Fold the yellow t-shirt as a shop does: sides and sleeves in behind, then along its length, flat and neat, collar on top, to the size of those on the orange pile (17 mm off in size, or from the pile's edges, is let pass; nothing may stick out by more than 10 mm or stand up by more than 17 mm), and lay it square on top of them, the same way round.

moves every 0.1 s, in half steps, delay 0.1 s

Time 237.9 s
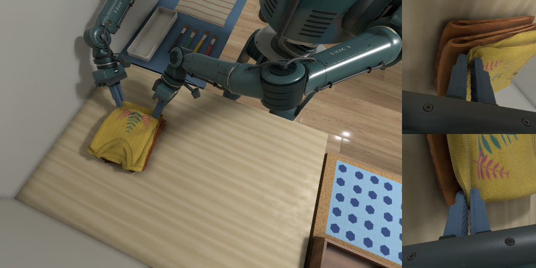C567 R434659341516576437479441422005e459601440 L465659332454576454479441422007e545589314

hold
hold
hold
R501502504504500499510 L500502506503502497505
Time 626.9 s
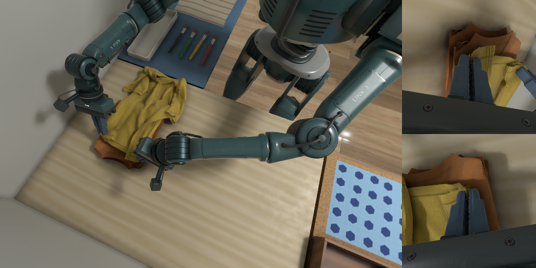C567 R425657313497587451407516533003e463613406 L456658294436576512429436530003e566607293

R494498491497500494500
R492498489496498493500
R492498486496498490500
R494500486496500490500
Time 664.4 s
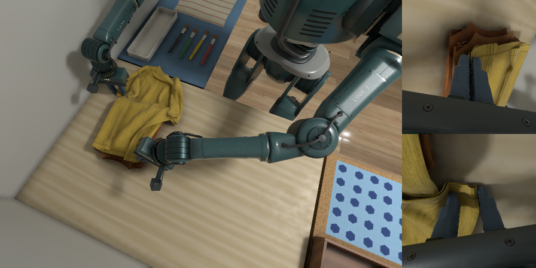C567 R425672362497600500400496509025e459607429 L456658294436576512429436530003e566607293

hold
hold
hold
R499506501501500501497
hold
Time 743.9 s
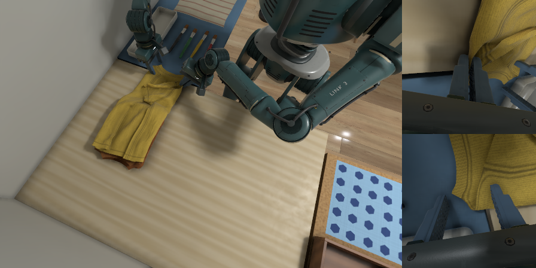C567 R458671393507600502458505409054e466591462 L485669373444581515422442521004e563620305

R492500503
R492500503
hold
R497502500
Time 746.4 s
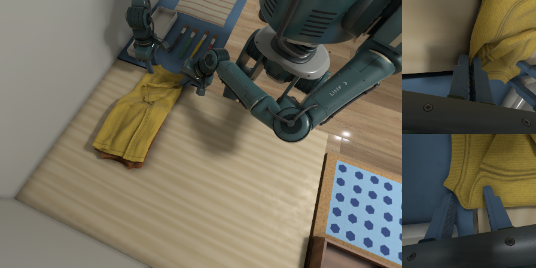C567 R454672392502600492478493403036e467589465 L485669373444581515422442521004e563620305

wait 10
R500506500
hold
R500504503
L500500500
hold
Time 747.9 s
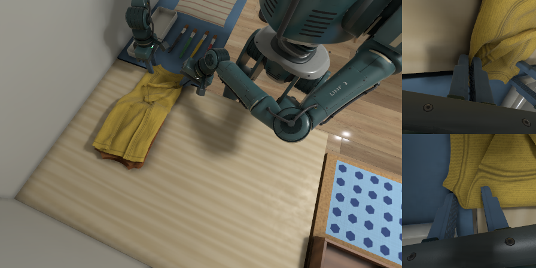C567 R454672392502600492478493403031e467589464 L485669373444581515422442521004e563620305

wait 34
R500506500501500501494
hold
R500504503
R501504504501500499500
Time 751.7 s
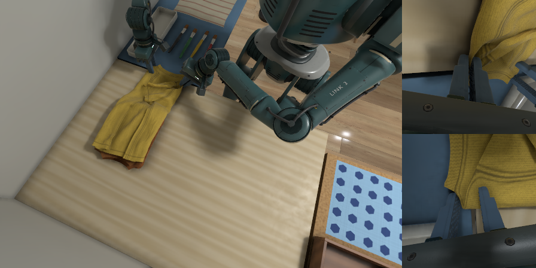C567 R454672391501600492478492403026e467589464 L485669373444581515422442521004e563620305

R500506503501500499495
hold
R500504503501500499494
hold
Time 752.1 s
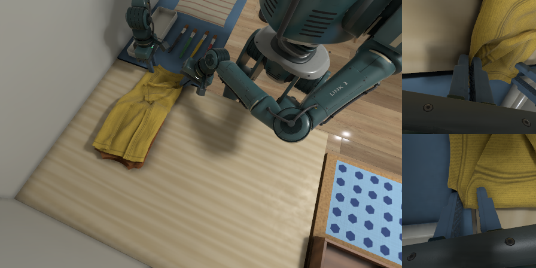C567 R454672392502600492479492403017e467589464 L485669373444581515422442521004e563620305

R500506503503500500495
hold
R500504503501500499496
hold
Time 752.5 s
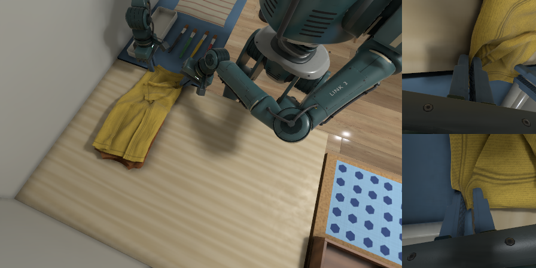C567 R454672392502600492479493403012e467589464 L485669373444581515422442521004e563620305

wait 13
R500504503
hold
hold
hold
hold
hold
hold
hold
R501506501
hold
R500504503
hold
hold
hold
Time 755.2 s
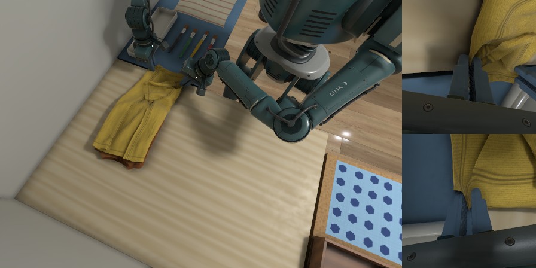C567 R454672392502600492479493403008e467589465 L485669373444581515422442521004e563620305

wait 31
L500500500501500501500
R501500501501502501500 L499498499501498501500
R501496501 L497498500503496503500
R500494500 L499496501506494503500
R499492499500502500500 L499496501506494503500
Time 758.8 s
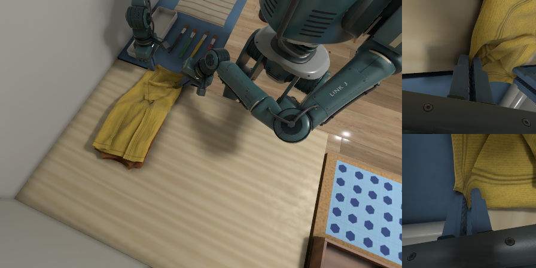C567 R454671392502600493478493403007e467588465 L485669373442580516422440519004e563620305

R499490499500502500495 L499498501506494503500
R500490500 L499498501506496503500
R500492500 L497498500504496501500
R500494500 L497498500503496503500
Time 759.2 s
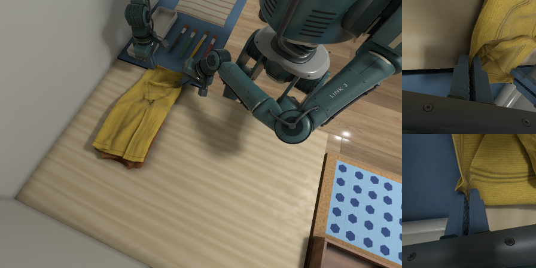C567 R454669392502600492477493403003e467588465 L485668373440578517423438513004e565622305

hold
R500498500500502500500
hold
hold
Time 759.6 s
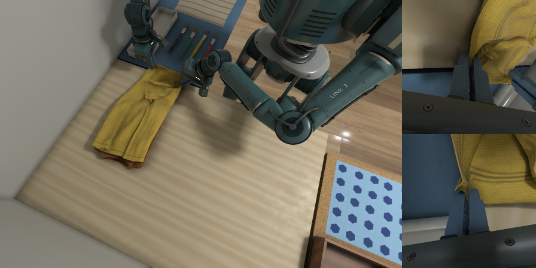C567 R454668392502600493476493403003e467588465 L484668373439577517423437511004e565622305

hold
R500498500501500501500 L500498500506494500500
R500494500 L500494500513488499500
R499488499503500500500 L500490500518482499500
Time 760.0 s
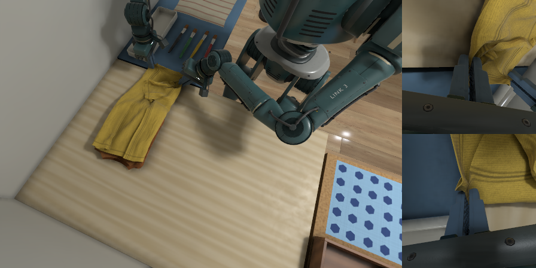C567 R454668392501600493476494403003e467588465 L484668373439577517423437509004e565623305

R499484499503502500500 L500488500523476500500
R499484496504502501500 L500488500525474500500
R499484496504502501500 L499486499527474502500
R499484496504500501500 L497486497527474502500
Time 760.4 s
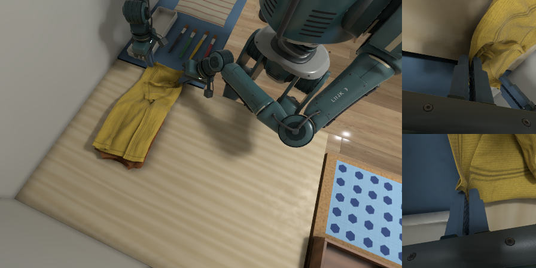C567 R454664391501600496475496403003e467588465 L484665373436574520423438483004e569627306

R499484496504500501500 L499488496525474500500
R497484494503502500500 L499488496525474500500
R496486493503502500500 L499488499525474500500
R496486493504502501500 L499488499525474500500
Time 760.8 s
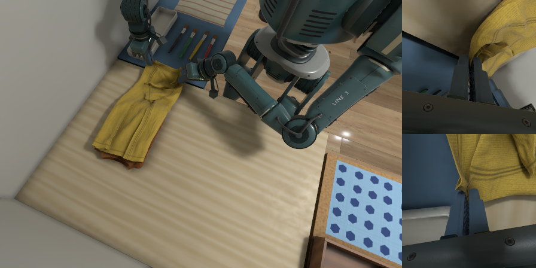C567 R453661390500600498474498403003e466588463 L484662372432570521429444457004e574633307

R499486493504502501500 L499490496527474499500
R499486493504502499500 L497490494527476499500
R497488492504502499500 L499490496528476497500
R494488491504502499500 L499490496528476497500
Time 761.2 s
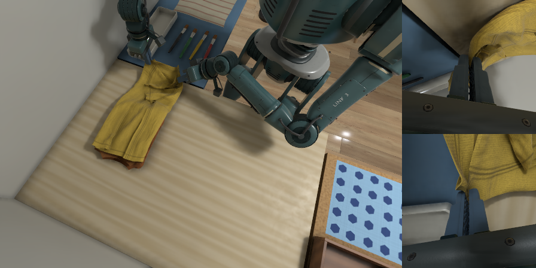C567 R453658388500600501473501404003e465590461 L483660371428566522439455435004e578638310

R496486490504502499500 L497490494528478497500
R496486490504502499500 L497490494528478497500
R496488490506502500500 L497490494528476494500
R494490489506502500500 L496492493528476494500
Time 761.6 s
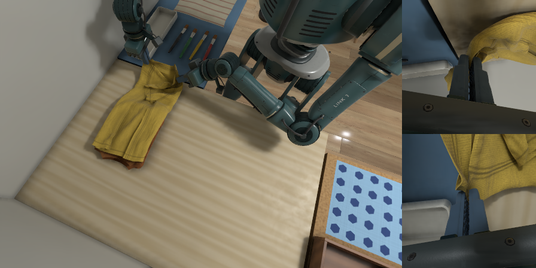C567 R452655386501600504471505404003e464591458 L483658370426563523450473418004e582642314

R494490486504502499500 L496492493528478497500
R494488486504504499500 L496492490528476497500
R494488486504504499500 L496490490527476496500
R493490484504502499500 L496490490527478496500
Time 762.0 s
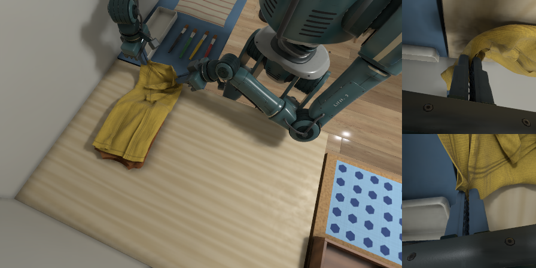C567 R451653384502600508470508405003e462593454 L482656368424561523465493406004e585646318

R493490482504502499500 L494492489528478497500e510508510
R493490482504502501500 L496492487530478496500e507506507
R492492480504502501500 L494492486530478493500
R492492477 L494492486530478493500
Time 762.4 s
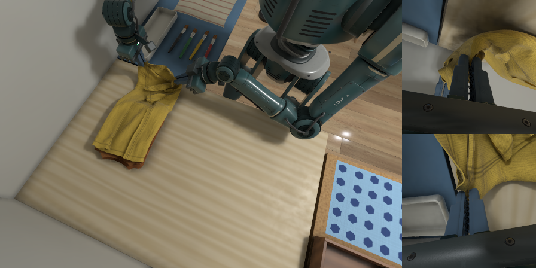C567 R449651380503599511468511406003e460595449 L481654365422558524481514403004e588648321

R489492474501504501500 L493492482528478494500
R487492473503504503500 L493492479530480496500
R487492470503504503500 L492492477530480496500
R487492467 L490492476528478494500
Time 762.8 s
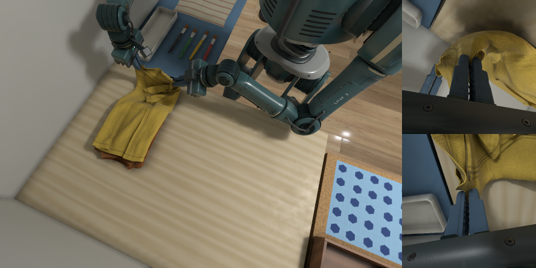C567 R447649374502599513466513407003e458598443 L480653361421556524497536407004e589650325

R486494466501502501500 L489490474530478493500
R485492459501504504500 L489490469530480493500
R482492453500504506500 L486490463530480493500
R478490443499504507500 L482490456530480493500
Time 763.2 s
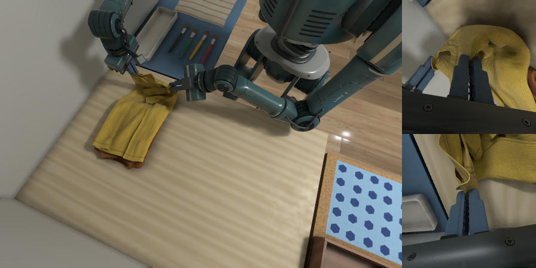C567 R444647366501599514464513408003e457599434 L477651355420554524513555418004e589651329

R478492443496502507500 L482490453528480494500
R486494460 L489492469517488497500
R494498486 L497498489
hold
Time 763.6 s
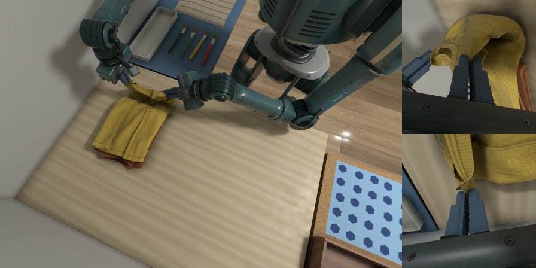C567 R440646357498599512462510408003e456600424 L474649347419553525523567430004e588650330

hold
hold
hold
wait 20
R489496472499504504500 L489496474513490496500
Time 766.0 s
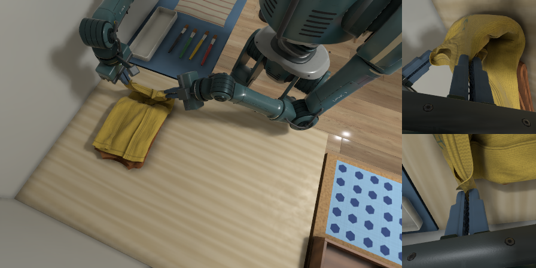C567 R440646357497599512462510408003e456600424 L474649347419553524523567429004e588650330

R478492443496506507500 L479492450524482493500
R475492429493504510500 L473490439525484492500
R475492432491504511500 L475490438521486493500
R475494432490504513500 L475488438520486494500
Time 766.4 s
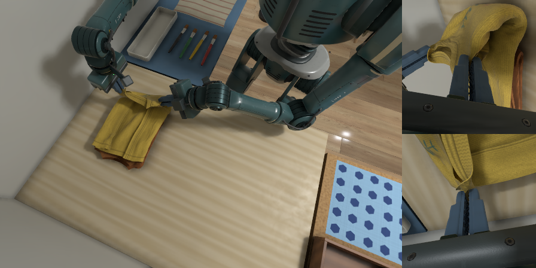C567 R436645345493599508459505409003e456600415 L470647337419553524533575443004e584649329

R475494432489504511500 L476490436518488496500
R475498432489504511500 L476496433517488494500e482476459
R476500436489504511500 L479500439514488494500e485476453
R486500460491502508500 L487500459508492497500
